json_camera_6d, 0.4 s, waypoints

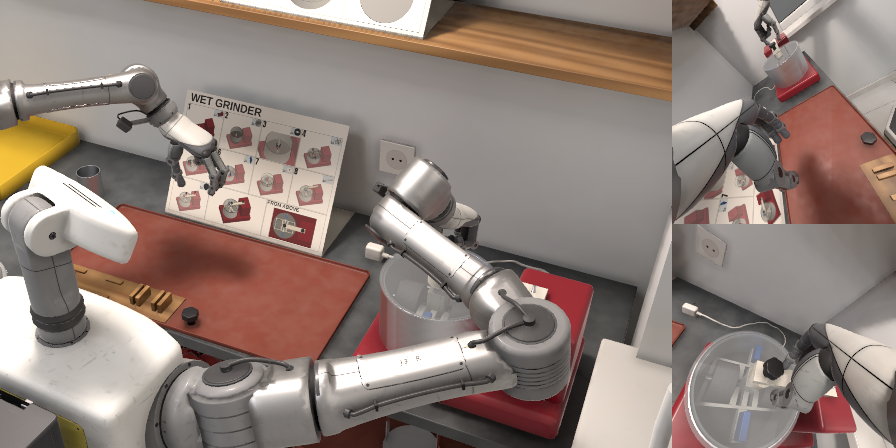R 198 61 1509, 1 83 56, 70 -41 59, 22, tips 14 23 134, 15 76 135, 7 47 80, -11 44 71. L -285 -81 1731, 0 81 59, -97 -15 20, 54, tips 13 -16 134, 26 -85 136, 7 -86 136, -11 -44 71. Base. Camera 1197, 1 -81 -59
{"right": {"position": [0.198, 0.061, 1.509], "rotation": [-0.718, -0.383, 0.581, 0.696, -0.406, 0.592], "gripper": 0.022, "thumb": [0.014, 0.023, 0.134], "index": [0.015, 0.076, 0.135], "middle": [0.007, 0.047, 0.080], "ring": [-0.011, 0.044, 0.071]}, "left": {"position": [-0.285, -0.081, 1.731], "rotation": [-0.253, 0.567, -0.784, -0.968, -0.150, 0.203], "gripper": 0.054, "thumb": [0.013, -0.016, 0.134], "index": [0.026, -0.085, 0.136], "middle": [0.007, -0.086, 0.136], "ring": [-0.011, -0.044, 0.071]}, "base": [0.000, 0.000, 0.000]}

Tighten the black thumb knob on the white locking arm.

{"right": {"position": [0.191, 0.052, 1.525], "rotation": [-0.719, -0.380, 0.582, 0.695, -0.404, 0.595], "gripper": 0.020, "thumb": [0.014, 0.023, 0.134], "index": [0.017, 0.071, 0.134], "middle": [0.007, 0.047, 0.079], "ring": [-0.011, 0.043, 0.070]}, "left": {"position": [-0.284, -0.081, 1.732], "rotation": [-0.253, 0.566, -0.785, -0.968, -0.149, 0.204], "gripper": 0.054, "thumb": [0.013, -0.015, 0.134], "index": [0.026, -0.086, 0.136], "middle": [0.007, -0.086, 0.136], "ring": [-0.011, -0.044, 0.071]}, "base": [0.000, 0.001, 0.000]}
